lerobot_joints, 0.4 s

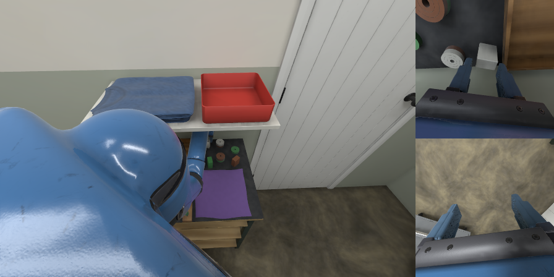R joints 22 19 84 0 -103 -22, 516 -396 -7, 0 0 -100, 0 100 0, 94. L joints 43 26 86 2 -95 -6, 499 599 77, 23 17 -96, -60 80 0, 46. Torso joints 589. Head 52 46. Camera 81 63 776, 43 55 -72, 78 -62 0
{"right_j1.pos": 22.5, "right_j2.pos": 19.2, "right_j3.pos": 83.5, "right_j4.pos": 0.0, "right_j5.pos": -102.7, "right_j6.pos": -22.5, "right_grip.pos": 100, "left_j1.pos": 43.2, "left_j2.pos": 26.5, "left_j3.pos": 85.8, "left_j4.pos": 1.9, "left_j5.pos": -95.5, "left_j6.pos": -5.6, "left_grip.pos": 49, "t1.pos": 588.9, "pan.pos": 51.5, "tilt.pos": 45.8}

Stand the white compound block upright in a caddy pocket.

{"right_j1.pos": 22.5, "right_j2.pos": 19.2, "right_j3.pos": 83.5, "right_j4.pos": 0.0, "right_j5.pos": -102.7, "right_j6.pos": -22.5, "right_grip.pos": 100, "left_j1.pos": 43.5, "left_j2.pos": 27.3, "left_j3.pos": 81.6, "left_j4.pos": 2.3, "left_j5.pos": -91.6, "left_j6.pos": -7.2, "left_grip.pos": 49, "t1.pos": 588.9, "pan.pos": 51.4, "tilt.pos": 45.8}
